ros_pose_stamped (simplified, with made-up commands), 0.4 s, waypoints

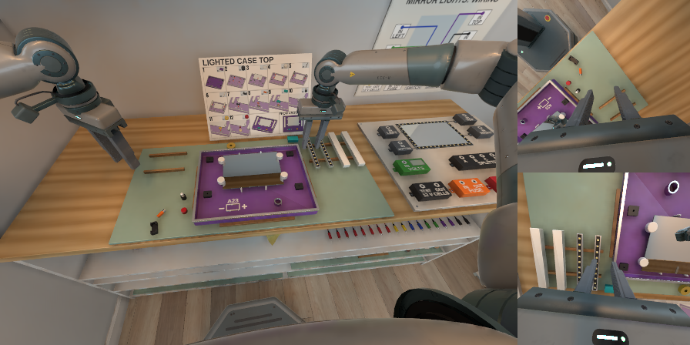R 628 -274 81, -1 1 -100, 11 99 1, 34. L 552 283 172, 0 0 -100, 56 83 0, 50. Base. Camera 131 -12 574, 63 -10 -77, -15 -99 0
right_pose: {position: {x: 0.6281, y: -0.2740, z: 0.0805}, orientation: {x: -0.054, y: -0.999, z: -0.004, w: 0.004}}
right_gripper: {position: 0.0338}
left_pose: {position: {x: 0.5523, y: 0.2833, z: 0.1722}, orientation: {x: 0.292, y: 0.957, z: 0.000, w: 0.000}}
left_gripper: {position: 0.0499}
base: {forward: 0.0000, left: 0.0000, turn_left: 0.000}

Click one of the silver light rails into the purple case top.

right_pose: {position: {x: 0.6455, y: -0.2957, z: 0.0355}, orientation: {x: -0.026, y: -1.000, z: 0.000, w: 0.000}}
left_pose: {position: {x: 0.5520, y: 0.2836, z: 0.1722}, orientation: {x: 0.290, y: 0.957, z: 0.002, w: 0.001}}
base: {forward: 0.0003, left: 0.0003, turn_left: -0.001}
